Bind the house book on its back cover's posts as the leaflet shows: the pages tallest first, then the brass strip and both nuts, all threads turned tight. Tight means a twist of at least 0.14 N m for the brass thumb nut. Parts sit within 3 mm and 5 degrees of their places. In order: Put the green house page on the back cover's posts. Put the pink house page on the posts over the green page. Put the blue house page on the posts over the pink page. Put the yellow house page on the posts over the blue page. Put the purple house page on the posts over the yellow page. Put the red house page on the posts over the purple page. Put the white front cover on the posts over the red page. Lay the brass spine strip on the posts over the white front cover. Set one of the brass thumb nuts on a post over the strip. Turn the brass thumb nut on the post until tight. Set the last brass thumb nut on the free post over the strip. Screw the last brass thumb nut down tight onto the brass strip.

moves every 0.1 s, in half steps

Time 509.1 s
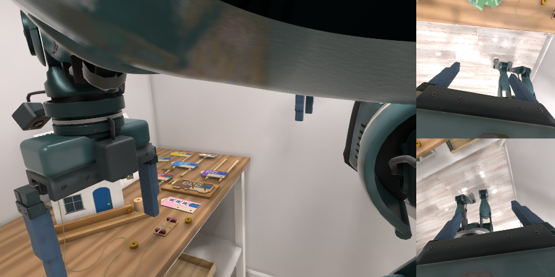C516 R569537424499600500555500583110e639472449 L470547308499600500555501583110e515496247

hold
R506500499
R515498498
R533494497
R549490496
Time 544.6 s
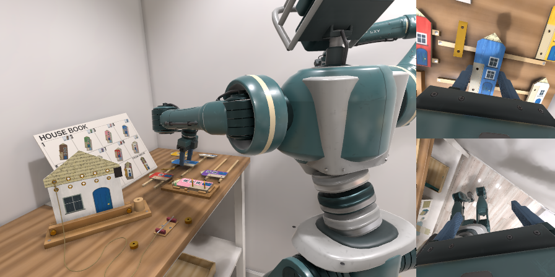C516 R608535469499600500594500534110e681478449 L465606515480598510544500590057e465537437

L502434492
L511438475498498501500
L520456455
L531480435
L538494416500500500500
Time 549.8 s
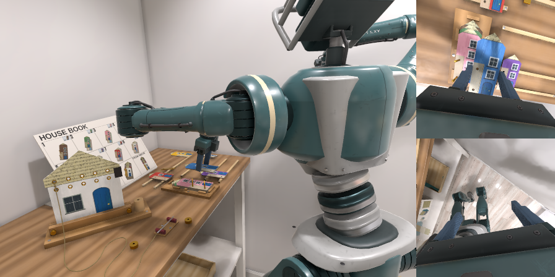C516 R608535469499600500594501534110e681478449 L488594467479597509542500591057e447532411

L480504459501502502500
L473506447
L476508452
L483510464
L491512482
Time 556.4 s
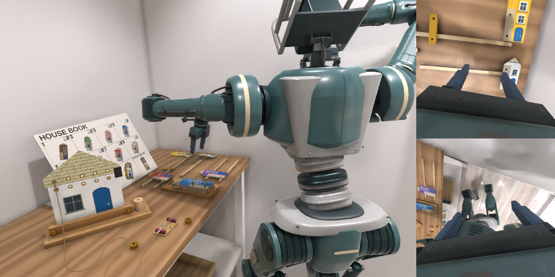C516 R604519481499600501600501509110e675467457 L478598531481598511551500586071e451531461

L431510583502488499500
L432510585500488500500
L434510584500488500500
L438508579502488499500
L446508570503488501500
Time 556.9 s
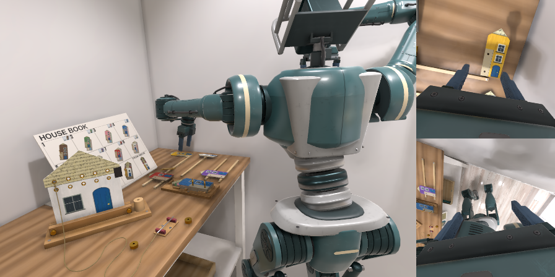C516 R604518482499600501600500509110e675467457 L460601552480598509541500591071e460534474

L463506550501492502500
L477504532501496502500
L490502515
L496500505
hold
hold
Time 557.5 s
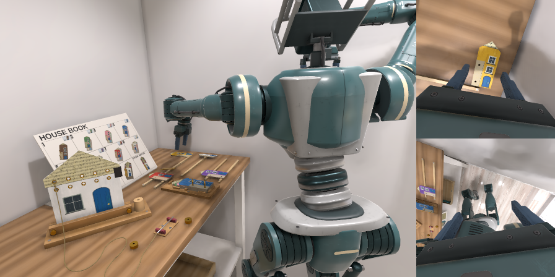C516 R604518481499600501600500509110e675467457 L455601558479597509538500592071e466535480

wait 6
L499500498
hold
hold
hold
L501510502
L501522502
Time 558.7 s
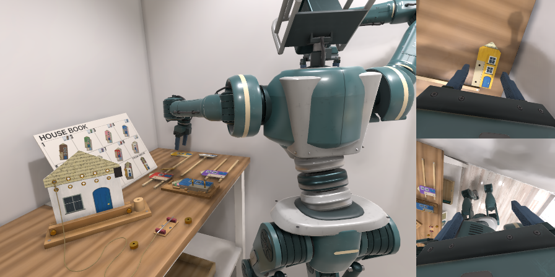C516 R604518481499600501600501509110e675467457 L455602558479597509538500592071e466535480

L501538502499502498500
L501546502
L501540502500502500500
L501526502
L500512500
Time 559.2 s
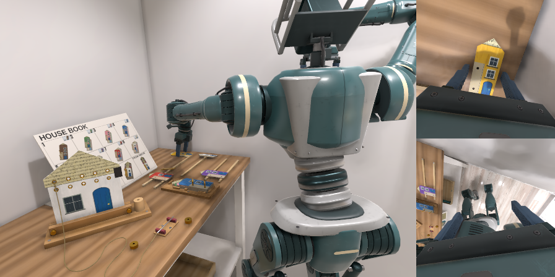C516 R604518481499600501600500509110e675467457 L455611558479597509539500592071e469540481

hold
hold
L500500500500500500479
hold
hold
hold
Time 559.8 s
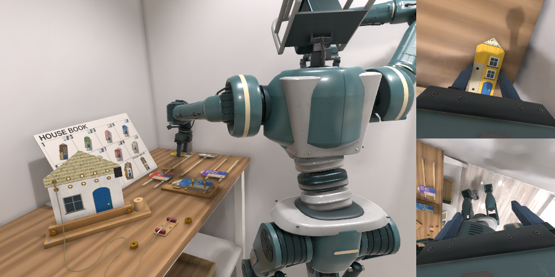C516 R604518481499600501600500509110e675467457 L455612558479597509539500592058e469540481

hold
hold
hold
L500502500500500500490
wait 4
L500492500
L500478500
L497454499
L500438496
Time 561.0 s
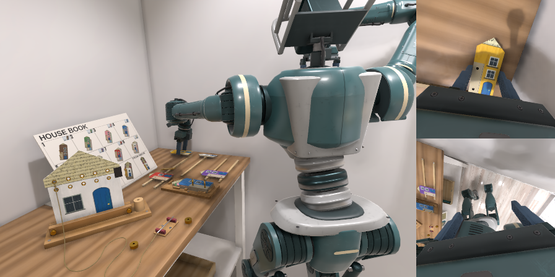C516 R604518482499600501600500509110e675467457 L455607558479597509539500592057e467538481

L502434487
L501444471e468466475
L501462448
L503482428
L505496422
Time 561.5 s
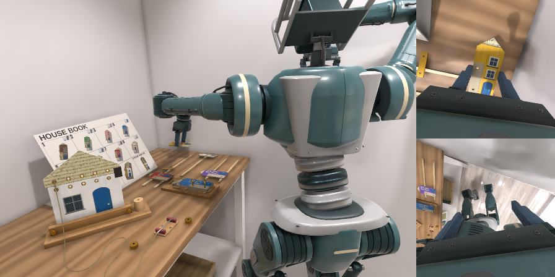C516 R604518481499600501600501509110e675467457 L456595548479597509539500592057e457531470

L506500429
L504502449
L502502468
L501502486
hold
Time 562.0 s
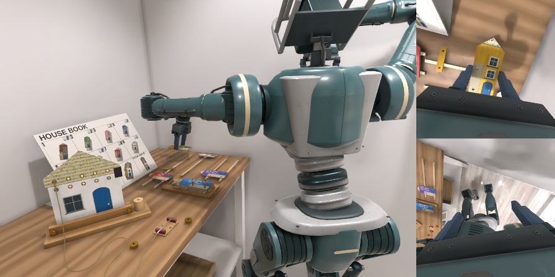C516 R604518481499600501600501509110e675467457 L457595536480598509539500592057e450530460

L500500500
hold
hold
R500492500e500494500 L500492500501500502500e500490500
R500478500e500480500 L500478500e500474500
R500462500e500466500 L500460500e500462500
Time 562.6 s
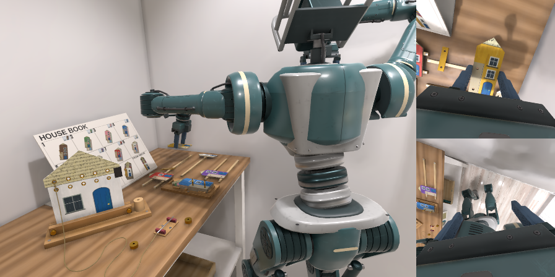C516 R604515481499600501600500509110e675465457 L457591536479597509539500592057e450528460

R500452500e499458498 L500450500e500458500
R500448500e499456498 L500448500e500456500
R500454500e500458500 L500456500e500458500
R500460500e500460500 L500460500e500460500
R500464500e500460500 L500462500e500460500
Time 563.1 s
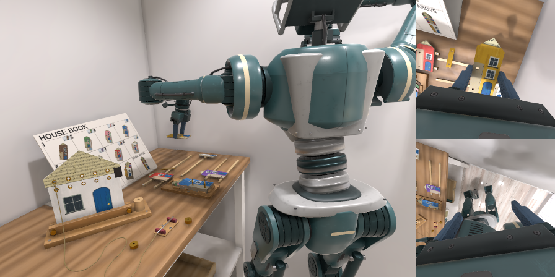C516 R604502482499600501600501509110e675453457 L457579536479597509539500592057e450516460

R500460500e500460500 L500460500e500460500
R502460499e500460500 L500460500e500460500
R500462500e500460500 L500462500e500460500
R500472500e501462502 L500472500e501464502
Re502476503 L500488500e501478502
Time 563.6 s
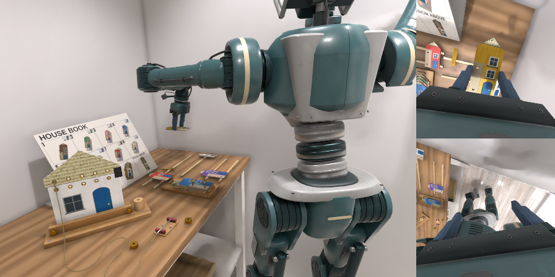C516 R604493481500600501600500509110e675443457 L457569536479597509539500592057e450506460

hold
hold
hold
hold
B499500500
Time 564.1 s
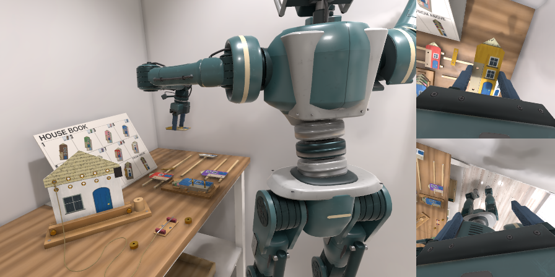C516 R604493481499600501600501509110e675442457 L457570536479597509539500592057e450505460

B491498500
B478494499
B466491499
B464490499
B472493499
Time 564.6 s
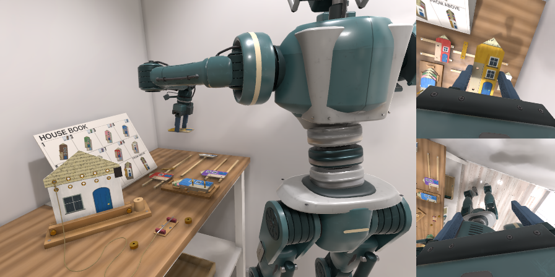C516 R609493467499600501600501509110e679442445 L463569522479597509540500592057e455505449

hold
hold
hold
hold
hold
